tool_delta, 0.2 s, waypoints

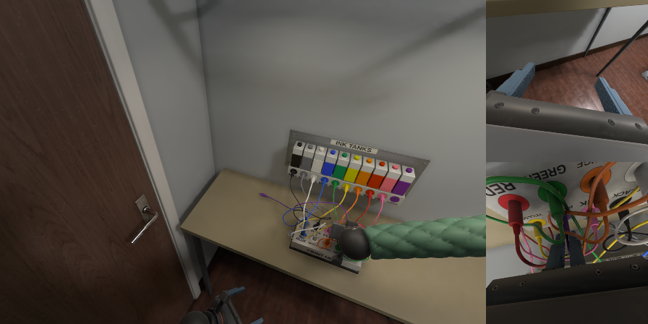R 365 730 477, 28 70 66, -92 -1 40, 9. L 19 859 275, 74 50 45, 52 0 -85, 100. Base. Camera 1672, 0 65 76, 100 0 0

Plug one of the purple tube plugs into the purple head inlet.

R500499499500501500517 L500500499500500500500
